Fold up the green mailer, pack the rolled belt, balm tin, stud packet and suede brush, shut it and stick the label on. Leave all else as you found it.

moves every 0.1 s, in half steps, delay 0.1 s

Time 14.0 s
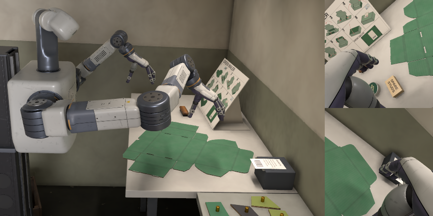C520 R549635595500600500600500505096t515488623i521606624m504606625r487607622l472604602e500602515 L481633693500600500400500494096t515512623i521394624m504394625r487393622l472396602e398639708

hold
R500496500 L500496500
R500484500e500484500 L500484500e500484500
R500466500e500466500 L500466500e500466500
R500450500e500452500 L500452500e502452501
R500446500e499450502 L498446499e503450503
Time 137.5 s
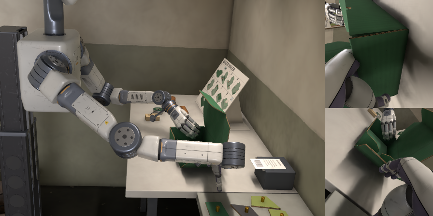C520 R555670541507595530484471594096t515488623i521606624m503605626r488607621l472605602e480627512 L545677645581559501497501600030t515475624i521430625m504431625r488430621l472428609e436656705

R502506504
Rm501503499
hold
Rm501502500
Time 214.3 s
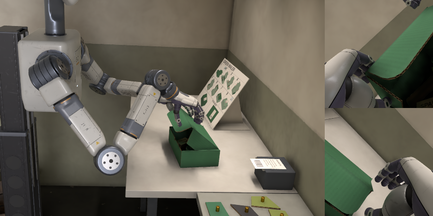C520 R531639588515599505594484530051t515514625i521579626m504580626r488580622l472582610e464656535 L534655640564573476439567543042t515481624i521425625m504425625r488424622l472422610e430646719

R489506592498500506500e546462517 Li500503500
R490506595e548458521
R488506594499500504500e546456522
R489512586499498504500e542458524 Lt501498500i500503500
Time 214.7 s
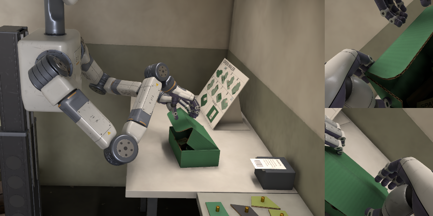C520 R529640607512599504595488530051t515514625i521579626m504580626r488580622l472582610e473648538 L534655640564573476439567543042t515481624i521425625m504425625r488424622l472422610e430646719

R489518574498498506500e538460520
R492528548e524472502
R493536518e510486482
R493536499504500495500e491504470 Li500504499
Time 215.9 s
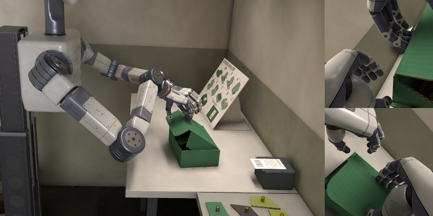C520 R526649619515599505594485531051t515514624i521580625m504580626r488580622l472582610e478642536 L543651644553583482442551564040t515481624i521425626m504425625r488424622l472422610e442630727

L576484461544542525500e624436434
Ri500498500 L567500462545542524500
L561524467545540524500
Rm500499499 L550560474543540523500
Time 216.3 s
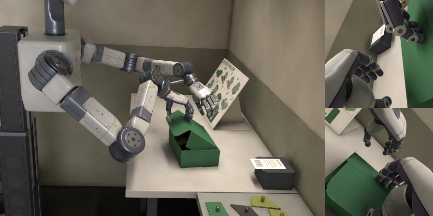C520 R526649619515599505594485531051t515514625i521580625m504580626r488580622l472582610e478642536 L557651638535594498458518589041t515481624i521425626m504425625r488424622l472422610e467617715

Rt500500499 L545588480545540524500
L527586486536532519500
Ri500498500 L500554490524520512500
L485524496512508504500
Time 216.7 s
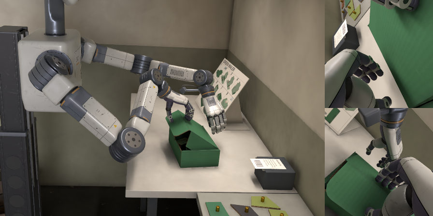C520 R526649619514599505594485531050t515514624i521579625m504579625r488580622l472582610e478642536 L564666634522596517481488597041t515481624i521425626m504425625r488424622l472422610e482614694

L487508500
Rm500500501 L496504502500500500500
hold
hold
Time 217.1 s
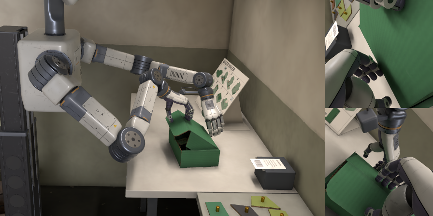C520 R526649619515599505594485531051t515514624i521580625m504579625r488580622l472582610e478642536 L562668634521596519483484597041t515481624i521425626m504425625r488424622l472422610e482614692

R506506499501500496500i500498500
R513512500501500493500
R518518500501500493500
R522518502502500494500t499501501
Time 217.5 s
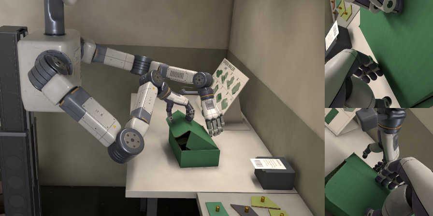C520 R527650619518598506593481531051t516513624i521578625m504579626r488580622l472582610e478643536 L562668634521596519483484597041t515481624i521425626m504425625r488424622l472422610e482614692

R522520502504500493500t499502501
R520522504504500493500 L500500500
R519522502502500491500t499504500
R517520501503500490500t499505500
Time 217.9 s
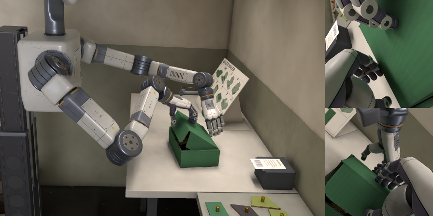C520 R531653620522597508592477530052t515511625i521578625m504579626r488580622l472582610e476644535 L562668634521596519483484597041t515481624i521425626m504425625r488424622l472422610e482614692

R508518499504500488500i500500501
R501518498504500485500t499506500
R497518497504500485500i500501500
R494518498505500484500
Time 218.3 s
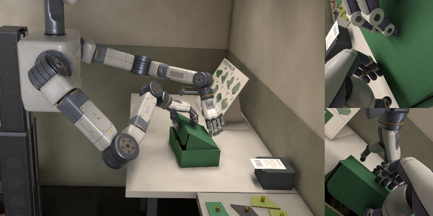C520 R532656620530595510590468530051t515513625i521578626m504579626r488580622l472582610e474646533 L562668634521596519483484597041t515481624i521425626m504425625r488424622l472422610e482614692

R494520498505500484500t499505499
R496520499504500485500
R496518499503500487500 Li501500499
R497516500503500490500
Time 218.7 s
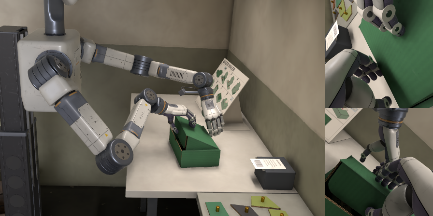C520 R531659620539591513586459529050t515515624i521580626m504579626r488580622l472582610e469650530 L562668634521596519483484597041t515481624i521425626m504425625r488424622l472422610e482614692

hold
hold
R503504500501500498500
Rt500503500
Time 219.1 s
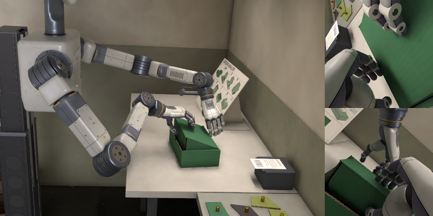C520 R530661620542589514585455528050t514515624i521580625m504580626r488580622l472582610e467652529 L562668634521596519483484597040t515481624i521425625m504425625r488424622l472422610e482614692

Rm500500499 Li500499501
hold
R503504500497500503500
R503504500496500512500t501503500e515488504
R503504500495502516500i500498499
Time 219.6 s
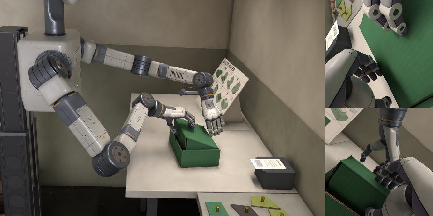C520 R530661620542590514585455528050t514515624i521580625m504580625r488580622l472582610e467652529 L562668634521596519483484597041t515481624i521425626m504425625r488424622l472422610e482614692

R503506500495502519500m500499501 Li501500500
R501510498492500522500
R501508498491500524500t500506500m500500501r500496500l500496500
R501508498491500524500t500509499i500497500m500499500
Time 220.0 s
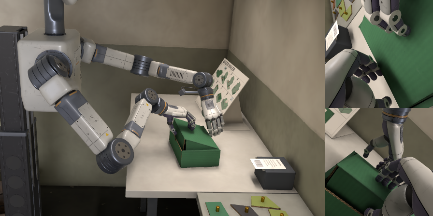C520 R530661620531594511590467529052t515513624i521580625m504581625r488580622l472582610e470649531 L562668634521596519483484597041t515481624i521425626m504425625r488424622l472422610e482614692

R503508500491500526500
R503508500491500526500m500498500r500498500l500498500
R503508500492500522500t500508499i500496500m500497500
R501512498494500521500t500510499i500495500
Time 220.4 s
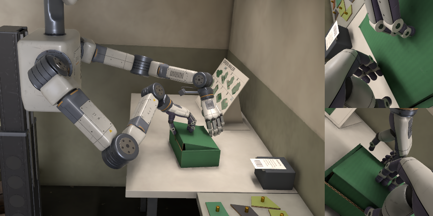C520 R529662619516599505594483530050t516515624i521579625m504582625r488576622l472578610e474647534 L562668634521596519483484597041t515481624i521425626m504425625r488424622l472422610e482614692

R500512500493500518500t500508499
R500512500495500516500t499507499i500497500
R500514500496500515500t499504500m500497500
R503514500496500512500t499503500m500498500r500498500l500498500 L505492504
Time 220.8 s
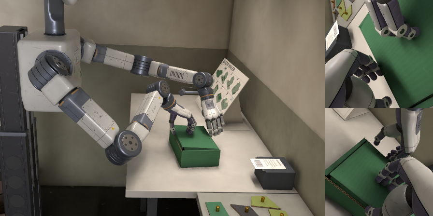C520 R529664619505600502595495531046t516518624i521577625m504581625r488575622l472577610e476645537 L562668634521596519483484597041t515481624i521425626m504425625r488424622l472422610e482614692

R503512500496500512500t500501500m500498500 L511474512i500501500
R500510500t500494500i500503500m500499500r500505500l500505500 L507458523
R500504500499500504500 L492454538i499500500
L470460553
